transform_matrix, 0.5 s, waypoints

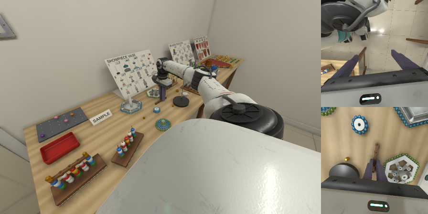R 438 -661 16, 0 1 -100, 97 -26 0, 13. L 195 285 290, 0 0 -100, 0 100 0, 128. Base. Head -60 39. Camera 113 -74 488, 39 -67 -63, -87 -50 0
right matrix: 0.260 0.966 0.001 0.438 0.965 -0.260 0.007 -0.661 0.008 -0.001 -1.000 0.016; gripper: 0.013
left matrix: -1.000 0.000 0.000 0.195 0.000 1.000 0.000 0.285 0.000 0.000 -1.000 0.290; gripper: 0.128
base: 0.000 0.000 0.000
head: -1.045 0.688

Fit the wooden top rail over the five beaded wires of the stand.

right matrix: 0.251 0.968 0.003 0.437 0.968 -0.251 0.007 -0.647 0.008 0.001 -1.000 0.079; gripper: 0.009
